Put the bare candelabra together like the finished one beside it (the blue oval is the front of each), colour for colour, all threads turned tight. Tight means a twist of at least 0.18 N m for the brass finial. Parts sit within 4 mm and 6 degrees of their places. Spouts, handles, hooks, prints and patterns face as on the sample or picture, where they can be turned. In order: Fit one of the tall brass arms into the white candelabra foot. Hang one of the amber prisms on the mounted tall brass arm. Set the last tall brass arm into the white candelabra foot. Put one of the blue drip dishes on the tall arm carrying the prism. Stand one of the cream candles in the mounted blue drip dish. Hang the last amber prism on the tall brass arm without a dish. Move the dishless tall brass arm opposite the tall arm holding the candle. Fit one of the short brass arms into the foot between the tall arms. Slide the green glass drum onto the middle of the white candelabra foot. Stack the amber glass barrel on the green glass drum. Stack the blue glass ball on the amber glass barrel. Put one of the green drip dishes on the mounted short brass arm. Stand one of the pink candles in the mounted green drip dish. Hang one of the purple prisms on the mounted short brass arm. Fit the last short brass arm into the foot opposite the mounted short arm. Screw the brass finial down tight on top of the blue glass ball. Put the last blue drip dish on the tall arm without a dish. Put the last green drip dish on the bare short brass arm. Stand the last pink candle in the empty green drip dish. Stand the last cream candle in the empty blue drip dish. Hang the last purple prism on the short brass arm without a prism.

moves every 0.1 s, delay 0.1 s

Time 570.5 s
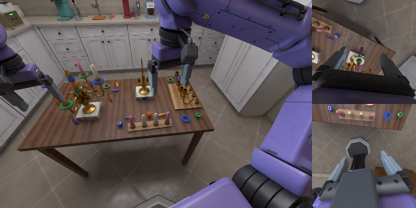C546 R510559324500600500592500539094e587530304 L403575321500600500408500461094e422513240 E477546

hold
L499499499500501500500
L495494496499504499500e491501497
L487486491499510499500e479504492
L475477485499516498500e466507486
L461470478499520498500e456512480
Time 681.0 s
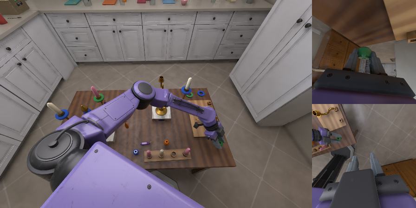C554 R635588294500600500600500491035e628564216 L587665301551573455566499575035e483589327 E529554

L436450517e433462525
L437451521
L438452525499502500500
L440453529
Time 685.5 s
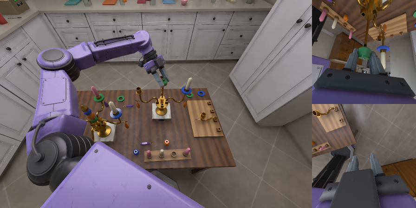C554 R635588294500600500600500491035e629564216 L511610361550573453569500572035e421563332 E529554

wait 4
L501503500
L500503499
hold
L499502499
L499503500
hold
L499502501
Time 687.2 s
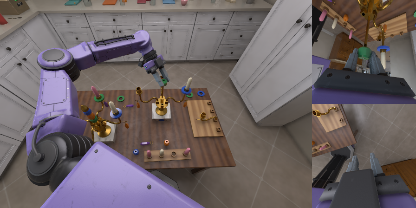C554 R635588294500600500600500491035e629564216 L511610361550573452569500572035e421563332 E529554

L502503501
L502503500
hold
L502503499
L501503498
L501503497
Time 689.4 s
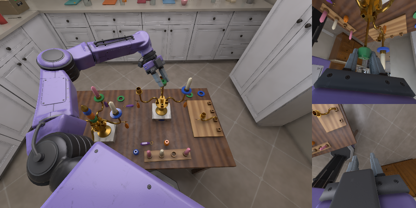C554 R635588294500600500600500491035e629564216 L511611361550573453569500572035e421563332 E529554

L500504500
L500504500
L500503499
L500503499
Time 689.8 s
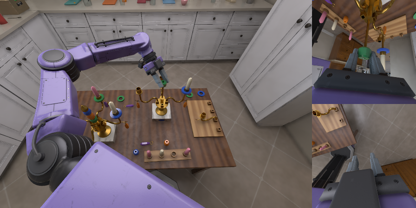C554 R635588294500600500600500491035e628564216 L511612361550573453569500572035e421563332 E529554

L500503500
L500504500
L500504500
L499504500
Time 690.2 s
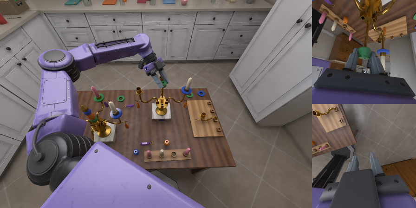C554 R635588294500600500600500491035e628564216 L511614361550573453569500572035e421563332 E529554

L499503500
L500503500
L500503500
L500504500
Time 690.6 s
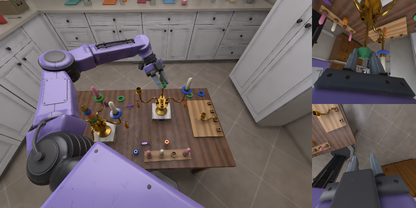C554 R635588294500600500600500491035e629564216 L511615361550573453569500572035e421564332 E529554

L500504500
L500504499
L500503499
L500503499
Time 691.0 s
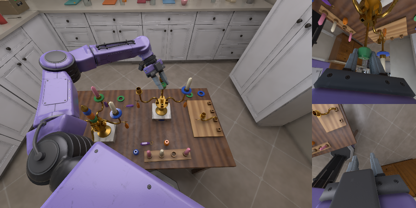C554 R635588294500600500600500491035e628564216 L511616361550573453569500572035e421564332 E529554

L500503500
L500504500
L500504500
L500504500
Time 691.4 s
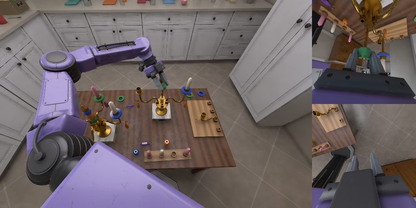C554 R635588294500600500600500491035e628564216 L511618361550573453569500572035e421565332 E529554

L500503500
L500503500
L500503500
L499504500
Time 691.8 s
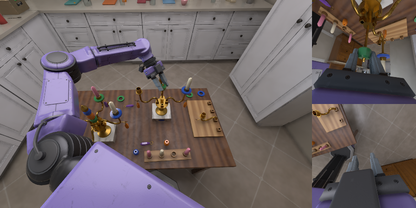C554 R635588294500600500600500491035e628564216 L511619361550573453569500572035e421565332 E529554

L499504500
L500504500
L500503500
L500503500
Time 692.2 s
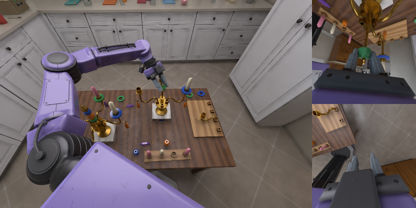C554 R635588294500600500600500491035e629564216 L511620361550573453569500572035e421565332 E529554

L500503500
L500504499
L500504499
L500504499
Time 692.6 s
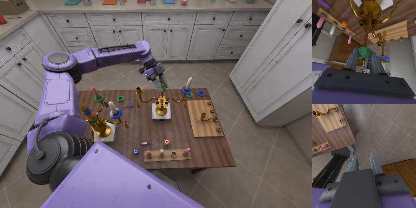C554 R635588294500600500600500491035e628564216 L511622361550573453569500572035e421566332 E529554

L500503500
L500503500
L500503500
L500503500
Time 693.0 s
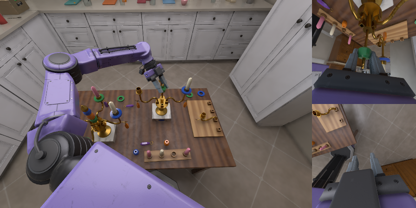C554 R635588294500600500600500491035e628564216 L511623361550573453569500572035e421566333 E529554

L499503500
L499504500
L500504500
L500504500
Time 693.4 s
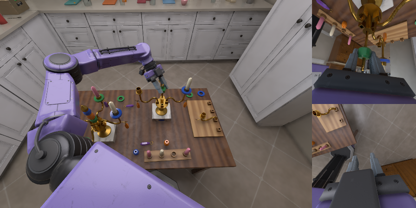C554 R635588294500600500600500491035e628564216 L511624361550573453569500572035e421567333 E529554

L500504500
hold
L500503500
L500503500
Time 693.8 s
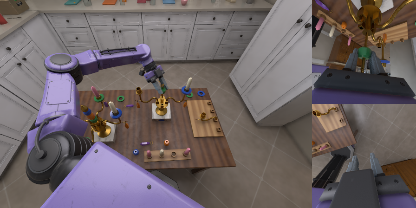C554 R635588294500600500600500491035e628564216 L511625361550573453569500572035e422567333 E529554

L500504500
L500504500
L500504500
L500503500
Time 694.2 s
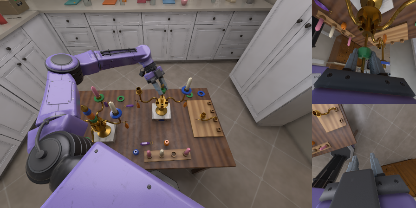C554 R635588294500600500600500491035e628564216 L511627361550573453569500572035e422567333 E529554

L499503499
L499503499499500500500
L500504500
L500504500
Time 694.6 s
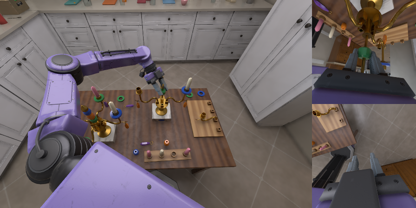C554 R635588294500600500600500491035e628564216 L510628361550572452569500572035e422568333 E529554

L500504500
L500503499
L500503499
L500503500
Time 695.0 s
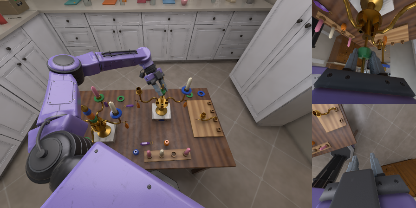C554 R635588294500600500600500491035e628564216 L511629361550572452569501572035e422568333 E529554

hold
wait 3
L500500499
hold
hold
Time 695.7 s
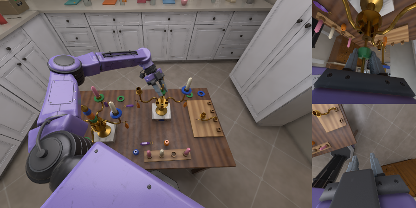C554 R635588294500600500600500491035e628564216 L511630361550572452569501572035e423569333 E529554

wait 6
L500510500501500501500
L499519500
L499523500
L499520500
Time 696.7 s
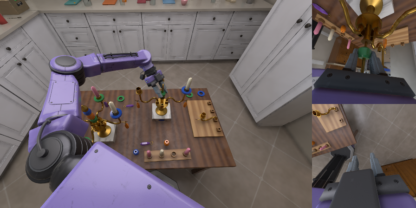C554 R635588294500600500600500491035e628564216 L511634361549573453569500572035e423569334 E529554

L500512500
hold
L500501500
hold
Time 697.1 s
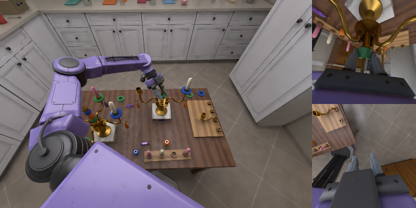C554 R635588294500600500600500491035e628564216 L511638361549573453569500572035e424571334 E529554

hold
L500500500500500500516
hold
hold
hold
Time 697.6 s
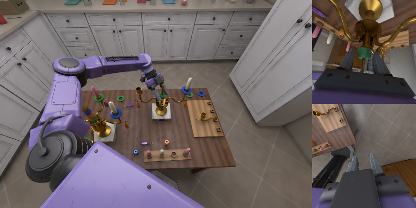C554 R635588294500600500600500491035e628564216 L511638361549573453569500572051e424571334 E529554

L498498501
L493490506
L487480512
L483473516
L483469516501500500500
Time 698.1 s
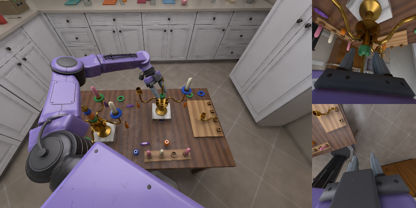C554 R635588294500600500600500491035e628564216 L508634363549573453569500572051e423570334 E529554

L487462512502500502500
L491453506504500504500
L495442498507500507500
L497434489509500510508e489471490
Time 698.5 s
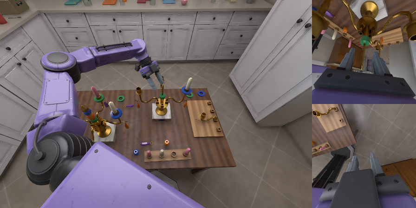C554 R635588294500600500600500491035e629564216 L504621367547576455569500572051e421565332 E529554

L501431478512500513500
L503435467515500516500
L507447454518499519500
L510461444520499521500
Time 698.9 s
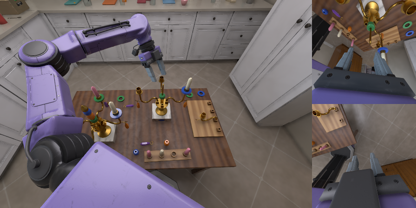C554 R635588294500600500600500491035e629564216 L504598359535588467569500573059e417554328 E529554

L512483436521499522500
L513503433521499523500e520465492
L513525436520499522500
L512540441518499520500
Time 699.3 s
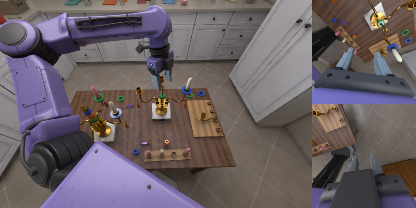C554 R635588294500600500600500491035e629564216 L508593339510599491567500574059e420541324 E529554

L510553449516500517500
L508561456514500515500e556484504
L507566463512500513500e563493505
L505570468511499512500e568502506
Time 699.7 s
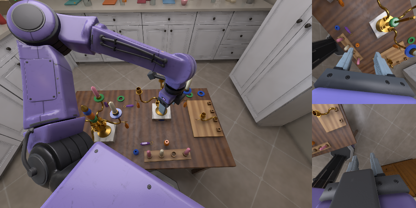C554 R635588294500600500600500491035e628564216 L512611322489599511567499574059e435533324 E529554

L504573474509499511500e571511505
L503575479508500509500e571520504
L503576484507500508500e569530502
L502577487507500507500e565538500
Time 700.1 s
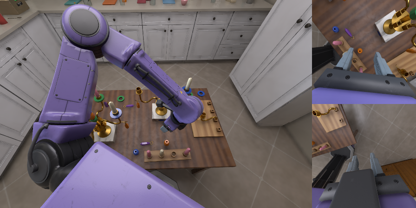C554 R635589294500600500600500491035e628564216 L513636313476595521566500575059e459535326 E529554

L502575491506500506500e558544499
L501570494505500505500e548546498
L501558497504500503500e535541498
L500544498
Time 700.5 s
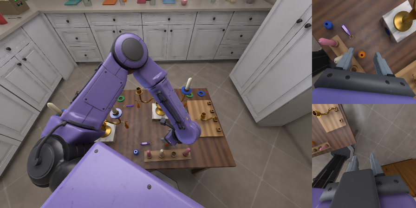C554 R635589294500600500600500491035e628564216 L513661310468591528566500575059e480549326 E529554

L500526499
L499512500500500500500
hold
hold
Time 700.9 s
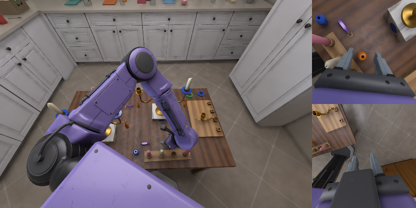C554 R635589294500600500600500491035e628564216 L514670309467590529566500575059e486557325 E529554

L500500500
hold
L500506500
L500517500
L500527500
L500532500e507525500
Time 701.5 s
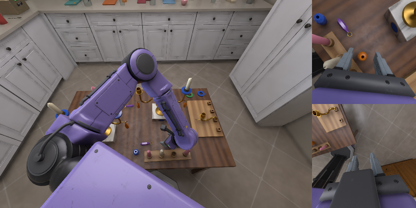C554 R635589294500600500600500491035e629564216 L514672309467590529566500575059e487559325 E529554

L500530500e506527500
L500526500
L500518500
hold
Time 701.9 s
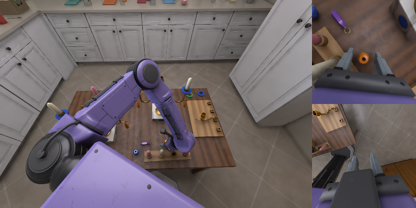C554 R635588294500600500600500491035e628564216 L514682309467590529566500575059e489567325 E529554

L500504500
hold
hold
hold
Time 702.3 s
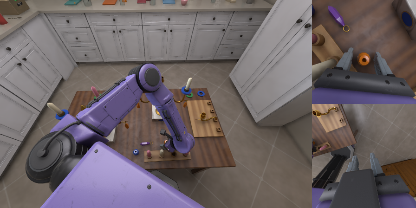C554 R635589294500600500600500491035e628564216 L514685309467590529566500575059e490569325 E529554

L500500500500500500460
L500500500500500500460
L500500500500500500462
hold
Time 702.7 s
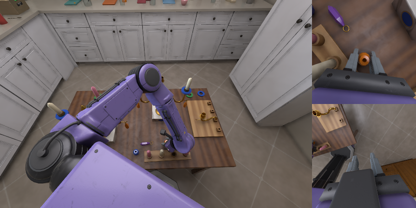C554 R635589294500600500600500491035e628564216 L514685309467590529566500575032e490569325 E529554

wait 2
L500487500
L500473501
L499455507500503500500e484463505
L498443515500506500500e474455507
L497435527500509500500e463451508
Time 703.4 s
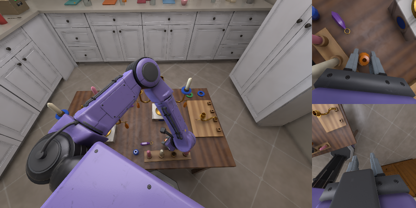C554 R635589294500600500600500491035e628564216 L514677310468590529567500574032e488563325 E529554

L496432536500511500500e454451507
L495432543500512501500e448456506
L495432546500512501500e445461503
L495433548500513501500e444467501
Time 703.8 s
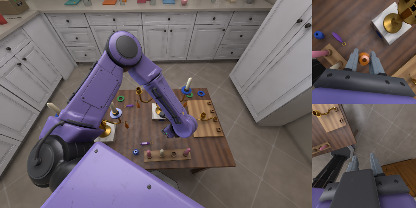C554 R635588294500600500600500491035e628564216 L513655321472590533575499566032e473546328 E529554

L495434550500513500500e444473498
L494436551501513500500e446480497
L494436552501513500500e449486495
L494437552501514500500e455491494
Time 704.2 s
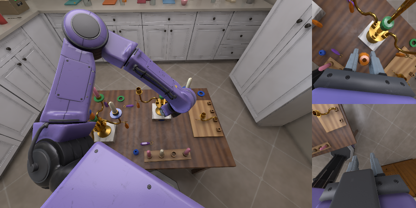C554 R635589294500600500600500491035e628564216 L511633337477590536584500554032e454537328 E529554

L494439552500514501500e459495495
L495446550500514500500e467500496
L495456545501513500500e474504499
L497475536501511500500
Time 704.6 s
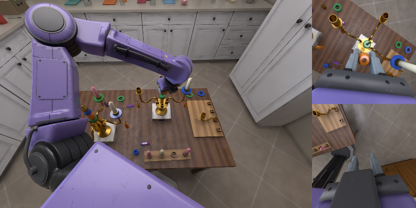C554 R635588294500600500600500491035e629564216 L509612355483590539592500539032e439534326 E529554

L498492525501508500500
L499501514501505500500
hold
L500501501500501500500
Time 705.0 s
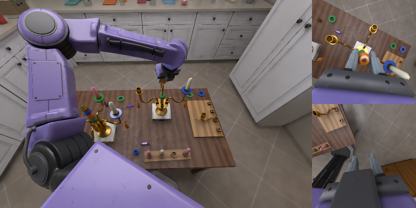C554 R635589294500600500600500491035e629564216 L508606365488590542596500529032e435537327 E529554

hold
hold
L500500500
L500501500
L499503500
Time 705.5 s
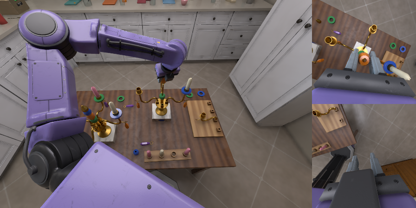C554 R635589294500600500600500491035e628564216 L508607365488590542596500528032e434537327 E529554

L499505500501500500500
L499506500
L500507500
L500507500
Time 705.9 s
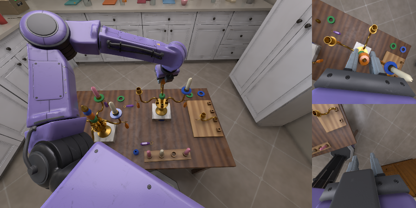C554 R635589294500600500600500491035e629564216 L508609365488590542596499528032e434538327 E529554

L500507500
L500507500
L500507500
L500506500
